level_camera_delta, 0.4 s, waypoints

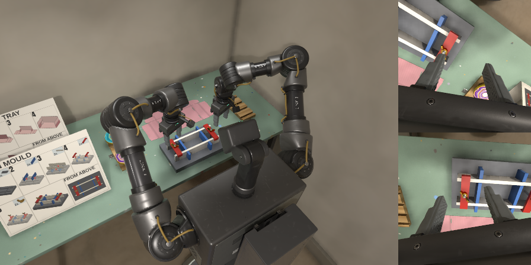R 133 984 955, 0 100 0, -66 0 -75, 60. L -77 985 837, 0 100 0, -63 0 -78, 60. Base. Camera 1197, 3 75 66, 100 -3 0

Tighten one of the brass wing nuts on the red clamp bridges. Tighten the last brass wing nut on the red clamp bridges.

done
